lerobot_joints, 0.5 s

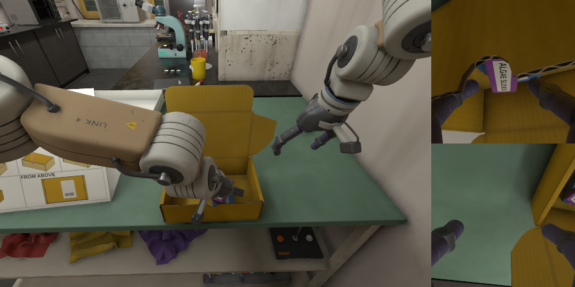R joints 135 29 -112 106 -71 16 67, 465 -214 170, 34 6 -94, -17 99 0, 80, tips 0 -49 146, 0 48 146. L joints 110 -5 -109 97 -59 -24 75, 462 -44 45, 55 -28 -79, 45 89 0, 50, tips 0 33 146, 0 -33 147. Torso joints 382. Base. Head -3 38. Camera 121 -6 463, 78 -4 -62, -5 -100 0
{"right_j1.pos": 134.9, "right_j2.pos": 28.9, "right_j3.pos": -112.1, "right_j4.pos": 105.5, "right_j5.pos": -70.9, "right_j6.pos": 15.8, "right_j7.pos": 66.9, "right_grip.pos": 63, "right_thumb_x.pos": 0.0, "right_thumb_y.pos": -48.7, "right_thumb_z.pos": 145.9, "right_index_x.pos": 0.0, "right_index_y.pos": 47.9, "right_index_z.pos": 146.2, "left_j1.pos": 109.6, "left_j2.pos": -5.4, "left_j3.pos": -108.5, "left_j4.pos": 97.3, "left_j5.pos": -58.7, "left_j6.pos": -23.7, "left_j7.pos": 74.8, "left_grip.pos": 39, "left_thumb_x.pos": 0.0, "left_thumb_y.pos": 33.5, "left_thumb_z.pos": 145.6, "left_index_x.pos": 0.0, "left_index_y.pos": -32.8, "left_index_z.pos": 146.7, "t1.pos": 382.2, "forward.pos": 0.0, "left.pos": 0.0, "turn_left.pos": 0.0, "pan.pos": -3.0, "tilt.pos": 38.1}

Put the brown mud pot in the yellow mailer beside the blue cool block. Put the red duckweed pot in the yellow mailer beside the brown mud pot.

{"right_j1.pos": 134.8, "right_j2.pos": 28.8, "right_j3.pos": -112.1, "right_j4.pos": 105.5, "right_j5.pos": -70.9, "right_j6.pos": 15.7, "right_j7.pos": 67.0, "right_grip.pos": 64, "right_thumb_x.pos": 0.0, "right_thumb_y.pos": -48.9, "right_thumb_z.pos": 145.9, "right_index_x.pos": 0.0, "right_index_y.pos": 48.3, "right_index_z.pos": 146.2, "left_j1.pos": 121.6, "left_j2.pos": 0.0, "left_j3.pos": -99.7, "left_j4.pos": 103.9, "left_j5.pos": -65.8, "left_j6.pos": -11.5, "left_j7.pos": 77.5, "left_grip.pos": 39, "left_thumb_x.pos": 0.0, "left_thumb_y.pos": 33.3, "left_thumb_z.pos": 145.6, "left_index_x.pos": 0.0, "left_index_y.pos": -33.6, "left_index_z.pos": 146.7, "t1.pos": 382.8, "forward.pos": 0.1, "left.pos": -0.1, "turn_left.pos": 0.0, "pan.pos": -2.8, "tilt.pos": 38.0}
